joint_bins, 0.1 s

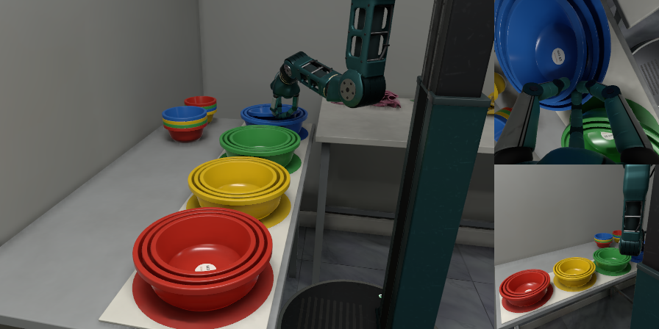R joints 47 -7 108 -21 -43 -156, 322 -321 100, 16 -31 -94, -41 84 -35, 9, tips 0 -21 153, 7 4 151, -8 5 151. Torso joints 751. Base. Camera 119 992 495, 22 -89 -40, -97 -24 -1

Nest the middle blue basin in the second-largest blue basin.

128 128 128 128 128 128 21 128 128 128 128 128 128 128 128 128 128 128 128 128
